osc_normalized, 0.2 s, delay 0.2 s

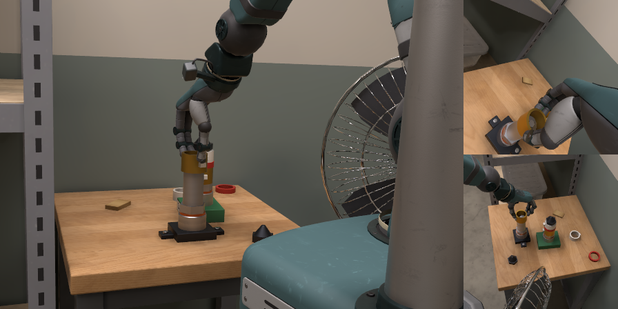R 555 16 152, 0 0 -100, 100 1 0, 38, tips 16 16 124, 21 69 125, 4 69 126. Camera -292 488 334, 82 -54 -19, -54 -84 5

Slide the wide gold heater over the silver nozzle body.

[-0.002, 0.001, -0.160, -0.002, 0.006, 0.007, 0.52, 0.000, 0.000, 0.000, 0.000, 0.000, 0.000, 0.000, 0.000, 0.000]
